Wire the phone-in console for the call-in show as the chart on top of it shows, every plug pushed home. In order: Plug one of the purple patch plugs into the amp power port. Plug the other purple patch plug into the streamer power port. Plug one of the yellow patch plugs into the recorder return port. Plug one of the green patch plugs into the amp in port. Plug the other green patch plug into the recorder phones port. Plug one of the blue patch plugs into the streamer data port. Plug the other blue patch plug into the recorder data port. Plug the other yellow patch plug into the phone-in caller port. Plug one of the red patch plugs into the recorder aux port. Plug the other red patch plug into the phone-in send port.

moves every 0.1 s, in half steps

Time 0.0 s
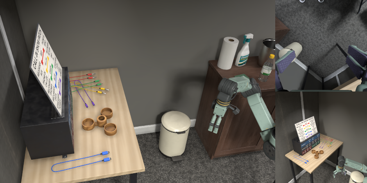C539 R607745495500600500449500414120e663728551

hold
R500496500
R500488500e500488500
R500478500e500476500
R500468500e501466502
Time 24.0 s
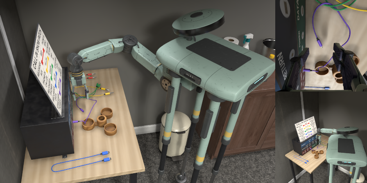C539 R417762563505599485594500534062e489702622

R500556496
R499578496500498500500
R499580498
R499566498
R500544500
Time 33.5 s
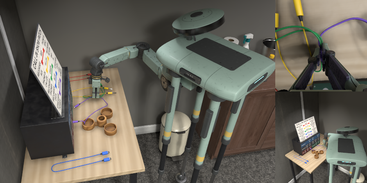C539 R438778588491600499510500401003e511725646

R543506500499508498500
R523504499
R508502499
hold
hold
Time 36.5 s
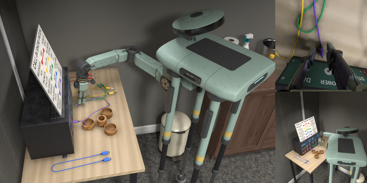C539 R414779575486599493543500410028e494726634

R500540500
R500518500
hold
R500506500500500500472
hold
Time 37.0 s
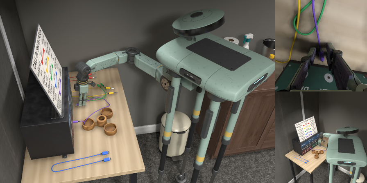C539 R414782575486599493543500410026e494729634

hold
hold
hold
hold
hold
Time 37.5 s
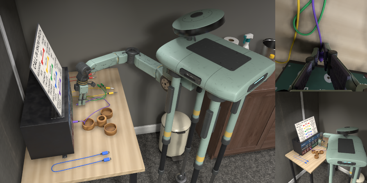C539 R414782575486599493543499410011e494729634

hold
hold
hold
R501488497501504502500
R502474488501510502500
R505464474500520500500
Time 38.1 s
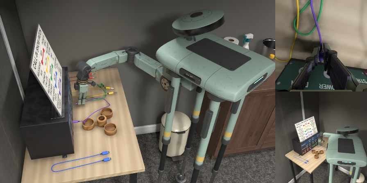C539 R414778574485599494538500408011e494728634

R506466467500526500500
R506474467500526500500
R505484474500522500500
R502494484
R502500495500504500500
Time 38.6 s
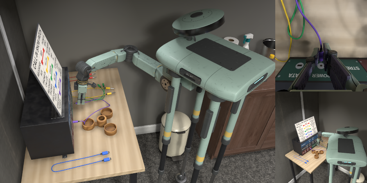C539 R416774567484599497521500402011e491723630

R500500500
R500500500
R497500499
R491500499500496500500
R482498498500492500500
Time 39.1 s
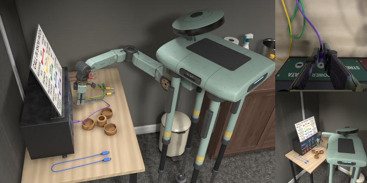C539 R414774567484599496523500403011e491723630

R482498498
R486498497
R488500498
R488500498
R486500497
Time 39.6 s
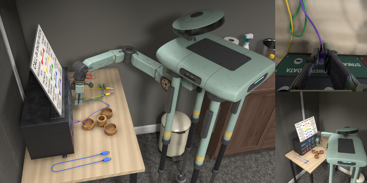C539 R411773566485599496525500403011e488723628

R481500497
R479500496
R474502495
hold
hold
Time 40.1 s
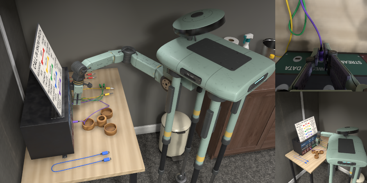C539 R409773566484599496524500403011e487723626

R491500499
R496500500
R498500501
R503500501
hold
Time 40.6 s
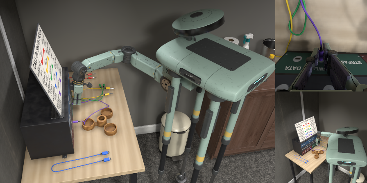C539 R409773566484599496524500403011e487723627

hold
hold
hold
R503500501499500498515
hold
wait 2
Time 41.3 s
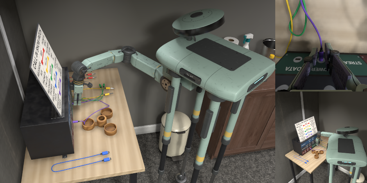C539 R410773566485599496524500403022e488723627

hold
hold
R507490501
R519472503501502502500
R527462509501514502500
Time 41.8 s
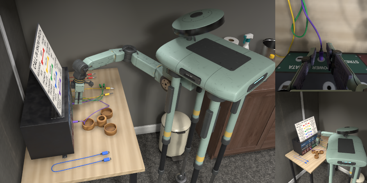C539 R412770566484599496523500403026e489722628

R531464513500534500500
R528474517499554498500
R526486517499570498500e509482505
R523494521500578500500e505486502
R521498520500580500500e505488502
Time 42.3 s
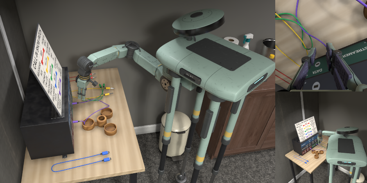C539 R419765571484599505466500406026e493716631

R519498520500580500500
R521496520499580498500
R520496518499580498500
R520498518500582500500
R521498520500580500500
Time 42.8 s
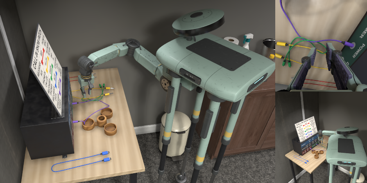C539 R425764576492599514411499454026e494712631

R524498523500580500500
R527498524499580498500e512474504
R531496529499580498500e522460506
R537494533500580500500
R542494535500582500500
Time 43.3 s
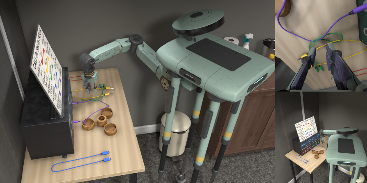C539 R432763583503599515402500519026e498705633

R543496539500580500500
R544496541500580500500
R543494539500578500500
R541494538499574498500
R534496532499564498500
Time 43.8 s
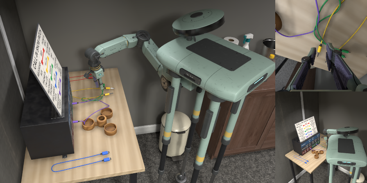C539 R445762594513599509444500583026e510702640

R527498526499552498500
R519498516500532500500
R509498507502514499500
hold
hold
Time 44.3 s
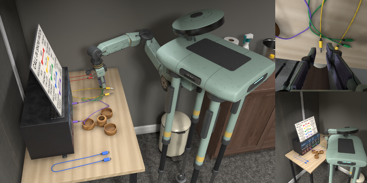C539 R448761597515599506462500593026e515700642

hold
R521502509
R543504517500498500500
R555512523498496501500
R549524519
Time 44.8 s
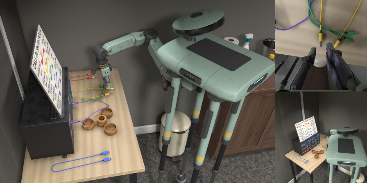C539 R457763601514599506460500592026e522700646

R530548512
R510566504
R497574499
R490566496
R471542488
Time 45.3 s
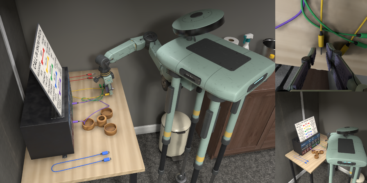C539 R458780601515599506460500592026e523708648

R451520479
R453510480
R469508487
R484506493
R492506497500498500474
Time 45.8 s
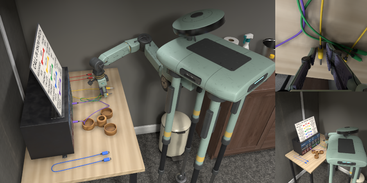C539 R449782597515599506461500592026e514710645

hold
hold
hold
hold
hold
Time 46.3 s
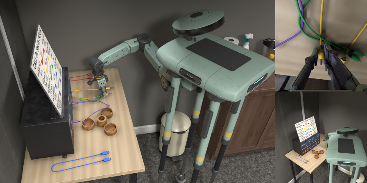C539 R449782597514599507460499592013e513710645

hold
hold
hold
hold
R501504497500500500521
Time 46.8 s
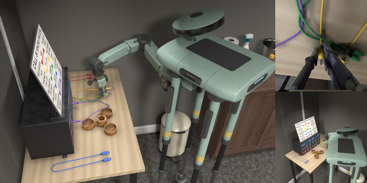C539 R449782597514599507460499592013e513710645

hold
hold
hold
hold
hold
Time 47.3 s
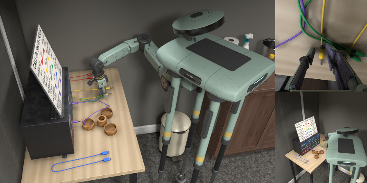C539 R449782597514599507460499592032e513710644

R501498502
R501490502
R496484500
R487484494
R484490491
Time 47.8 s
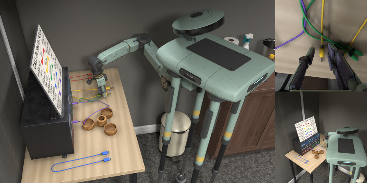C539 R447779596514599507460499592034e513709644

hold
R497498499
hold
hold
hold
R496514500500496500492
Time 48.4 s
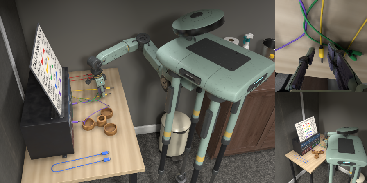C539 R446779596514599507460499592034e511708643

R491526499500492500500
R493522499
hold
R499508496498498501474
hold
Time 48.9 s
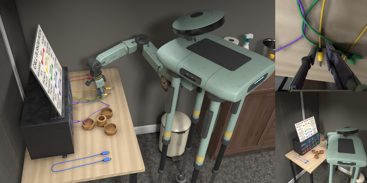C539 R445781596514599508457499590024e510710643

R499506496
hold
hold
hold
hold
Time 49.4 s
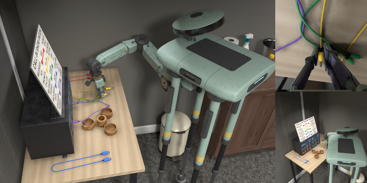C539 R445782596514599508456499590013e510710643

hold
R499480496
R496454491
R500434485
R509430475499496498500
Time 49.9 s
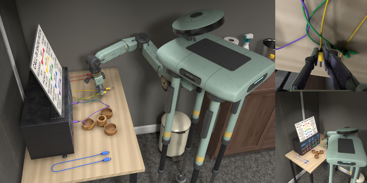C539 R445773594514599507456500590013e510706642

R517440467501476497500
R517452463501456497500
R513460463502436499500
R509464464499424498500
R506466467501418497500
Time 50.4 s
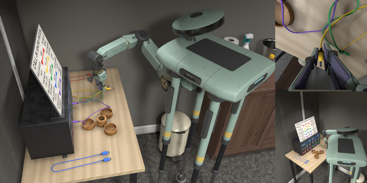C539 R448760585510599513422500562013e508700638

R506466467502416499500e486504493
R502468467500416500500e487506494
R494472470500416500500
R485478474501416497500
R478484477502418499500
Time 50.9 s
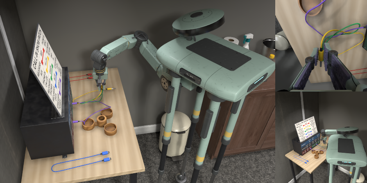C539 R448752577498598518401500489013e505701636

R470486478500416500500
R462488481500414500500
R460492481500418500500
R460492481500418500500
R460490481500416500500
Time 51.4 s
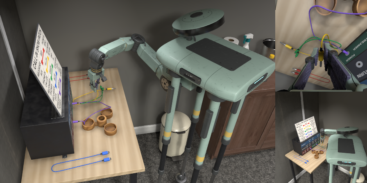C539 R438749571487598512436500423013e500706635

R460492481500414500500
R460494481499418503500
R460496481499418503500
R461506483500430500500
R459518484500442500500
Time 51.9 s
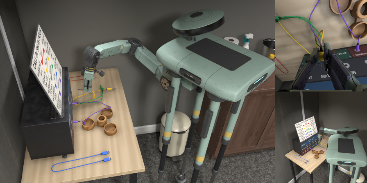C539 R428748566482598499505500400013e496712633

R463534487501466502500e478532487
R469542493501486502500
R481528497
R495510498500498500500
R500500500
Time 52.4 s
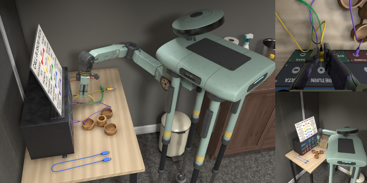C539 R421755564483598496521500402013e492717630

hold
R498500501
R490498497500498500500
R481498497501496502500
R481498497
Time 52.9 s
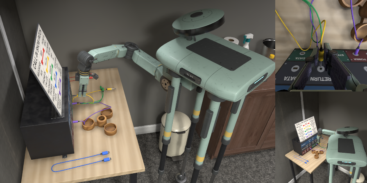C539 R419755564482598496523500403013e491717629

R486500497
R490500496
R488500498
R484498498
R481498497
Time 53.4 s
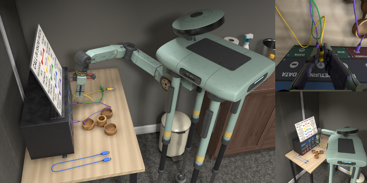C539 R415755563482598496523501403013e489717627

R481498497
R477500496
R477500496
R474502495
R470502495
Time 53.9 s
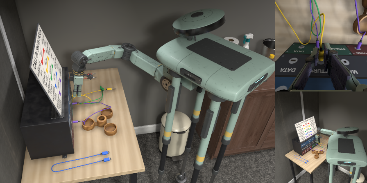C539 R412754562483599497523501403013e486716624

R473502496
R480502497
hold
R488502498499500503500
R496502500
